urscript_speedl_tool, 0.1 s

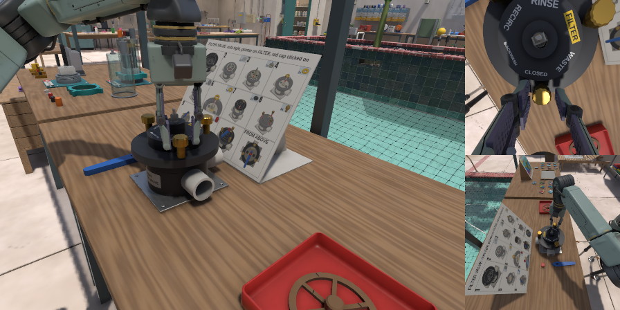R -84 187 447, 0 100 0, 96 0 27, 37. Camera 331, 1 45 89, 100 -3 0

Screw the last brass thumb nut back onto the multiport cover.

speedl(in_tool([0.000, 0.000, 0.000, 0.00, 0.01, -1.94]), a=5)
rq_move(176)
